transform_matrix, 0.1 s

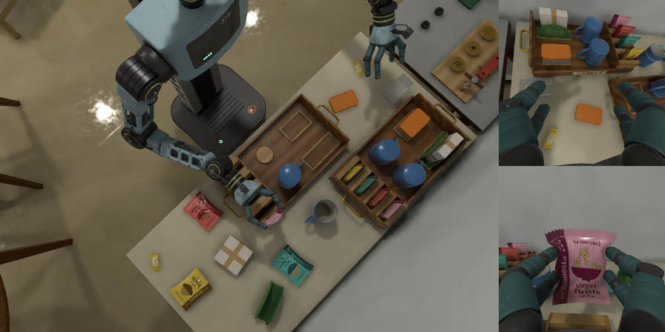R 574 -254 970, 100 0 0, 0 -100 0, 60, tips 19 -38 131, 19 38 131, -19 39 131, -19 -38 131. L 517 331 1004, 64 -32 -70, -21 -95 24, 94, tips 19 55 131, 19 -55 131, -19 -55 131, -19 55 131. Base. Camera 536 -297 2021, -11 10 -99, 73 68 -1
right matrix: 0.001 0.004 1.000 0.574 -0.001 -1.000 0.004 -0.254 1.000 -0.001 -0.001 0.970; gripper: 0.060; thumb: 0.019 -0.038 0.131; index: 0.019 0.038 0.131; middle: -0.019 0.039 0.131; ring: -0.019 -0.038 0.131
left matrix: 0.742 -0.210 0.637 0.517 0.004 -0.948 -0.317 0.331 0.670 0.238 -0.703 1.004; gripper: 0.094; thumb: 0.019 0.055 0.131; index: 0.019 -0.055 0.131; middle: -0.019 -0.055 0.131; ring: -0.019 0.055 0.131
base: 0.000 0.000 0.000

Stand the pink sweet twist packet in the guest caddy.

right matrix: 0.001 0.002 1.000 0.574 0.003 -1.000 0.002 -0.252 1.000 0.003 -0.001 0.970; gripper: 0.058; thumb: 0.019 -0.037 0.131; index: 0.019 0.037 0.131; middle: -0.019 0.037 0.132; ring: -0.019 -0.037 0.132
left matrix: 0.742 -0.210 0.637 0.517 0.006 -0.948 -0.319 0.334 0.670 0.241 -0.702 1.003; gripper: 0.095
base: -0.016 0.033 -0.039
